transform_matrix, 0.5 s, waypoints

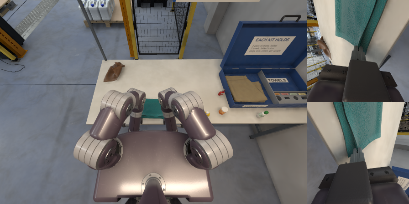R 367 -120 825, 72 0 -69, 69 0 72, 2. L 375 125 825, 73 0 -68, -68 0 -73, 3. Base. Head 0 62. Camera 7 0 1754, 47 0 -88, 0 -100 0
right matrix: -0.003 0.694 0.720 0.367 1.000 0.003 0.000 -0.120 -0.002 0.720 -0.694 0.825; gripper: 0.002
left matrix: 0.002 -0.680 0.733 0.375 -1.000 -0.001 0.001 0.125 0.001 -0.733 -0.680 0.825; gripper: 0.003
base: 0.000 0.000 0.000
head: -0.001 1.084

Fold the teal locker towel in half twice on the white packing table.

right matrix: -0.003 0.676 0.737 0.359 1.000 0.004 0.001 -0.120 -0.003 0.737 -0.676 0.821; gripper: 0.000
left matrix: 0.001 -0.663 0.749 0.368 -1.000 -0.001 0.000 0.125 0.001 -0.749 -0.663 0.821; gripper: 0.000
